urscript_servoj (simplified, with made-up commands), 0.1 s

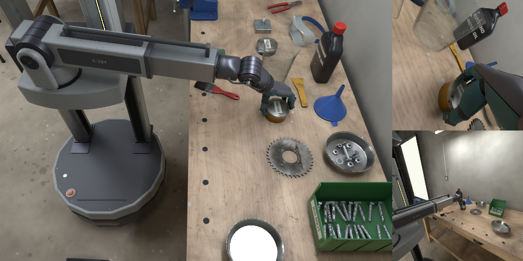R joints -80 89 173 15 -50 -47, 144 767 28, 23 14 -96, -45 89 3, 76, tips 15 0 123, 22 89 122, 3 92 123, -13 89 120, -27 85 106. Torso joints 612. Camera 822 485 869, -57 0 -82, 0 100 0
servoj([-1.3961, 1.5591, 0.173, 0.2642, -0.8810, -0.8200])
rq_move(48)
set_thumb([0.015, 0.000, 0.123])
set_index([0.022, 0.089, 0.122])
set_middle([0.003, 0.092, 0.123])
set_ring([-0.013, 0.089, 0.120])
set_little([-0.027, 0.085, 0.106])
set_torso([0.612])

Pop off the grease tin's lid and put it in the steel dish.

servoj([-1.3978, 1.5640, 0.173, 0.2565, -0.8852, -0.8163])
rq_move(47)
set_thumb([0.015, -0.001, 0.122])
set_index([0.022, 0.090, 0.123])
set_middle([0.003, 0.094, 0.123])
set_ring([-0.013, 0.091, 0.120])
set_little([-0.027, 0.087, 0.105])
